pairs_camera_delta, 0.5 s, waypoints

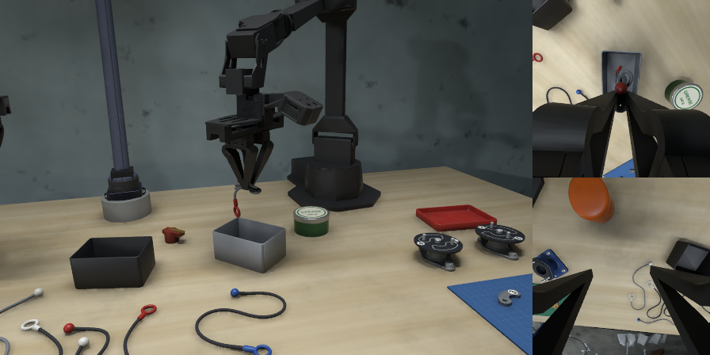R -417 -3 506, 1 97 26, 94 -10 33, 66. L -27 7 590, 0 96 29, 56 -24 79, 8. Camera 299, -3 -96 -28

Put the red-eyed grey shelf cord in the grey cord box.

R: rotation rx=+0.0 ry=-0.1 rz=+0.0 | L: position x=+6 y=+38 z=+12 rotation rx=-0.8 ry=-0.9 rz=-1.0 grip=-5
